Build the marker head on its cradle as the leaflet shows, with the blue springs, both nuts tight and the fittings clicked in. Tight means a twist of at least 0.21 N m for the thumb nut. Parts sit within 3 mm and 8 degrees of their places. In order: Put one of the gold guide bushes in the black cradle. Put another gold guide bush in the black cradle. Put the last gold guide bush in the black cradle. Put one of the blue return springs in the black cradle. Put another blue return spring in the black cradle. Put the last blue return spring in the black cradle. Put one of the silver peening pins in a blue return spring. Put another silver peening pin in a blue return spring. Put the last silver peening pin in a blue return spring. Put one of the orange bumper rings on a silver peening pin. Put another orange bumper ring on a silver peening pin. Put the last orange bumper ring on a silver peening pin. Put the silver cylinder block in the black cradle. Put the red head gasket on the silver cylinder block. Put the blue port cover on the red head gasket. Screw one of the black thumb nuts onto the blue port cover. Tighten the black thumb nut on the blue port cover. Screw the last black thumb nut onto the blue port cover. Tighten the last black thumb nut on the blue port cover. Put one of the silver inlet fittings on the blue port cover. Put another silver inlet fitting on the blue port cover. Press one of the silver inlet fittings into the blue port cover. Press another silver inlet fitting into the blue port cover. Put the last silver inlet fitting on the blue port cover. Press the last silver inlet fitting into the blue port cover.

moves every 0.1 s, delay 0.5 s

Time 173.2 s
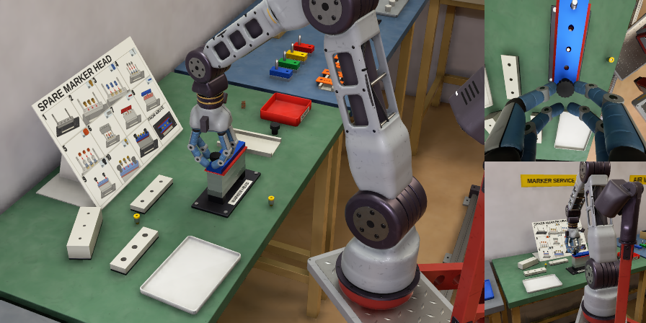C534 R483732602500600500592500460023t518481646i518520647m482510643r482490643e544616554

R500500499500493500500t500499500i500501500
R504501499500473500500m500499500r500501500
R507501499500451500500t500499500m500501500r500499500
R509500500499440501500t500499500i500501500m500502500r500498500
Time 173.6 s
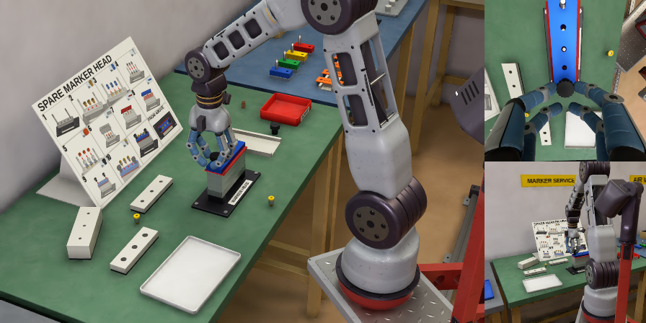C534 R483732602500600500590500457023t518481646i518520647m482513645r482487645e544616554

R509500502499438501500t500497500i500503500m500504500r500496500
R509499504500437500500i500503500
R508500506500437500500m500505501r500495501
R506500507499437500500i500500499m500506501r500494501
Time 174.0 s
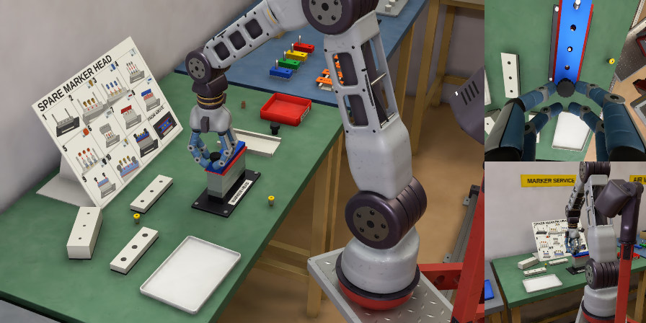C534 R484732601500600500600500493026t518479647i518522647m482512644r482488644e545616553

R504500509499438500500m500506502r500494502
R502500509500438500500m500505501r500495501
R500500510500437500500m500503501r500497501
R498500509499437500500
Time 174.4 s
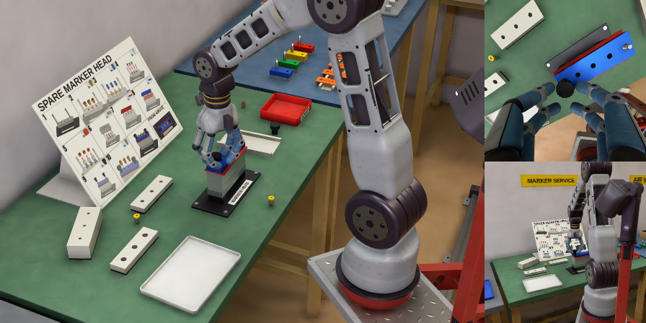C534 R488732603500600500568500573032t518477647i518525647m482516645r482484645e547615553

R496500509499437500500
R494500507499438500500r500499500
R493500506499438500500
R491500504499437501500
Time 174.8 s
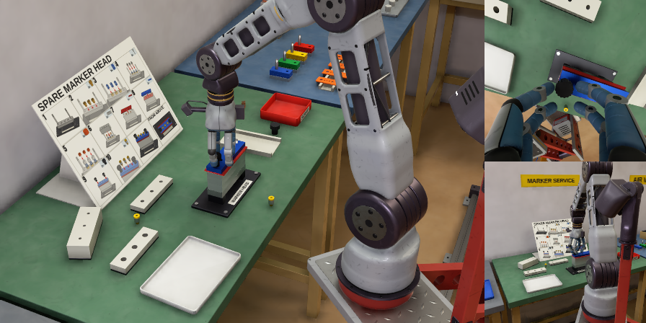C534 R489732606500600500486500599031t518476647i518524646m482522646r482478646e546615554

R491500502500437501500
R491500500500437500500
R491500498500438500500
R491500496499438500500
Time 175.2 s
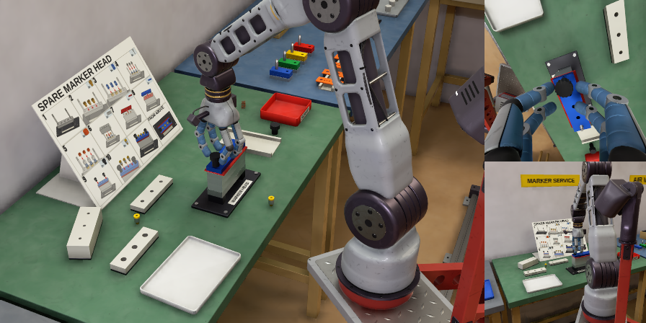C534 R487732609501600500414501551031t518476647i518524646m482523647r482477646e544616557

R492500494499437500500
R494500493499437500500
R496500492500438501500
R498500491500438501500
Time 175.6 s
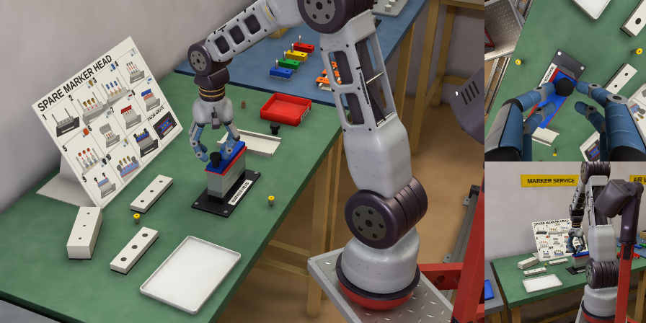C534 R483732610500600500406500465031t518476647i518524646m482523647r482476646e542617558

R500500491499437500500
R502500491499437500500
R503500492499442500500
R502500494500463500500
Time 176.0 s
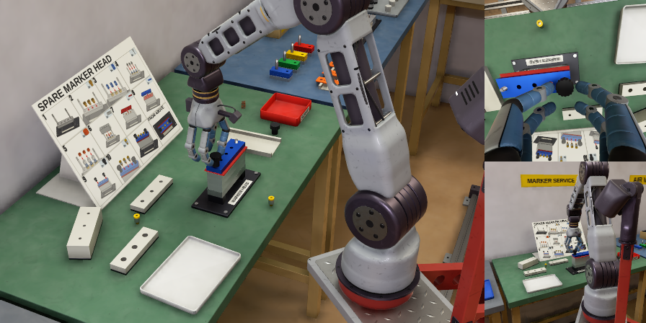C534 R480732607500600500469500405031t518476647i518524646m482523647r482476646e541617557

R501500498500485500500
hold
hold
R500500500500502500500t500502500i500499500m500498500r500501500
